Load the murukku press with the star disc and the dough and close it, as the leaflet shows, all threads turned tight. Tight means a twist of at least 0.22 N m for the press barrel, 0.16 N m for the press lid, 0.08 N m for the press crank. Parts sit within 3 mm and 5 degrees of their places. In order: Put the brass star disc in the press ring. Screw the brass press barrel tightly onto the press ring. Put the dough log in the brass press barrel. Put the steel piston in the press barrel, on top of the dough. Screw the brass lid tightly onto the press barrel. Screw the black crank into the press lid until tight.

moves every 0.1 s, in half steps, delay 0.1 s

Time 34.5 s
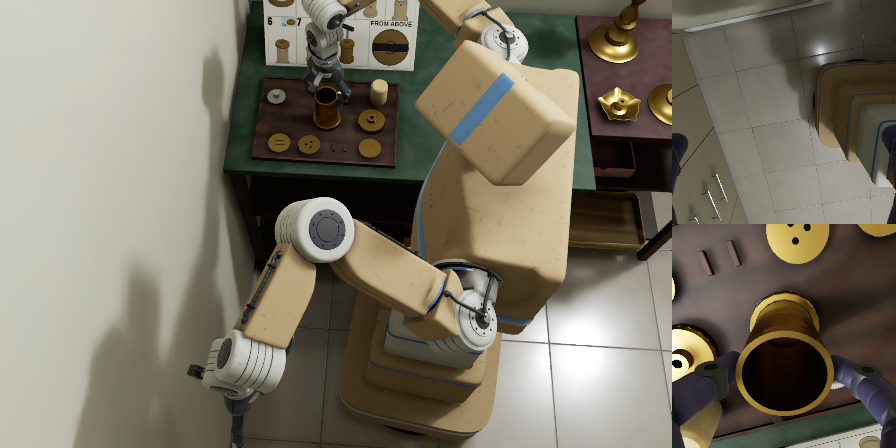C564 R493828503500600499409500541053t500465646i500535646e539738523 L464783304500600500521500598126t500575646i500426647e495702347

Rt500496499i500504500
Rt500495500i500505500
hold
Rt500498501
Ri500501500
R502496500502492500500
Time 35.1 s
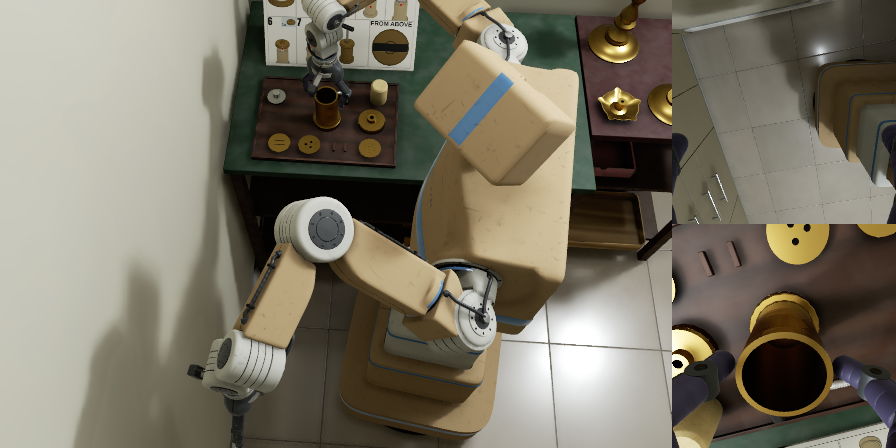C564 R493828503500600500409500541066t500459646i500541646e539738523 L464783304500600500521500598126t500575646i500426647e495702347

R502496500502456500500e491488491
R502496500500418500500
R504496497500396500500
R504498497500394500500
R502498500500392500500e493486493
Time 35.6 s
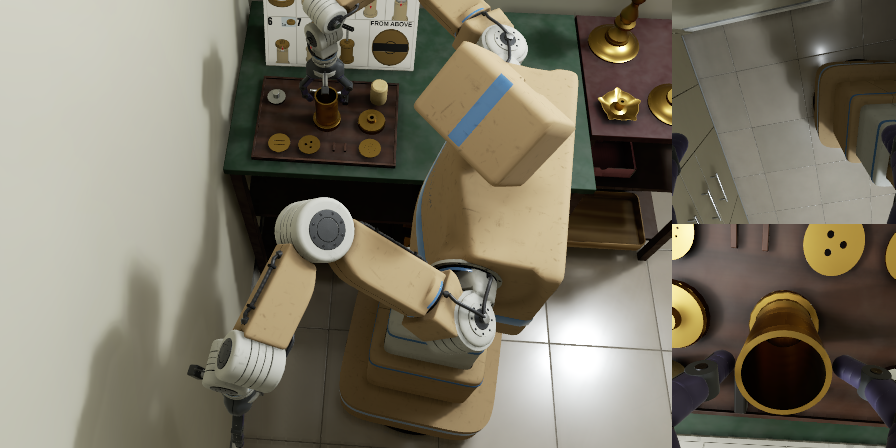C564 R493828503500600500400500492066t500458646i500541646e538736522 L464783304500600500521500598126t500575646i500426647e495702347

R502498500500392500500
R502496498500392500500
R504496497500390500500
R502496500500390500500
R502498500500392500500
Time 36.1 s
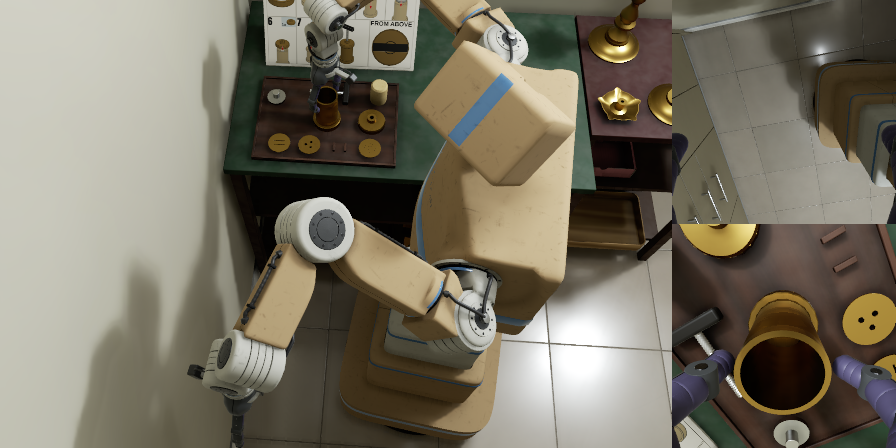C564 R493828503500600500451500413066t500458646i500541646e538733521 L464783304500600500521500598126t500575646i500426647e495702347

R502498498500392500500
R504498497500390500500e496502497
R504496497500390500500
R504498499500392500500
R502496500500392502500e496504497
